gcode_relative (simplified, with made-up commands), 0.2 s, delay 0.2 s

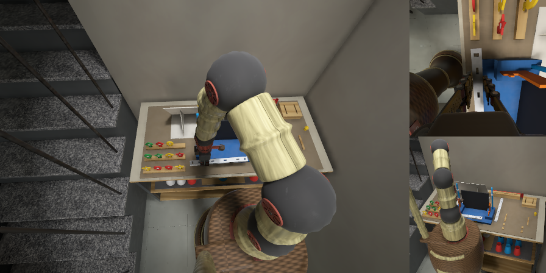R 394 137 114, 1 0 -100, 100 -6 1, 25. Base. Camera 41 186 1035, 48 -7 -88, -14 -99 0

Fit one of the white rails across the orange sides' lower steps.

G91 G1 X26.9 Y-21.2 Z18.8 A0.2 B0.2 C-0.7 S21.9
